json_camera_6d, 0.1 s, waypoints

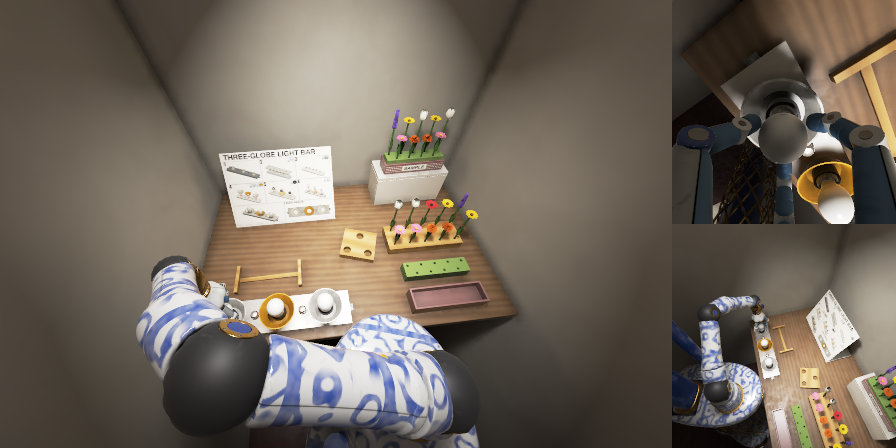R -331 255 667, 0 61 79, 82 -45 35, 53, tips 0 -35 146, 31 17 146, -29 17 146. Base. Camera 777, 0 -61 -79
{"arm": {"position": [-0.331, 0.255, 0.667], "rotation": [-0.568, -0.651, 0.504, 0.823, -0.450, 0.345], "gripper": 0.053, "thumb": [0.000, -0.035, 0.146], "index": [0.031, 0.017, 0.146], "middle": [-0.029, 0.017, 0.146]}, "base": [0.000, 0.000, 0.000]}

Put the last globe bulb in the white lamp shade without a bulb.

{"arm": {"position": [-0.330, 0.256, 0.667], "rotation": [-0.899, -0.346, 0.268, 0.438, -0.712, 0.549], "gripper": 0.058, "thumb": [0.000, -0.037, 0.146], "index": [0.032, 0.018, 0.146], "middle": [-0.032, 0.019, 0.146]}, "base": [0.000, 0.000, 0.000]}
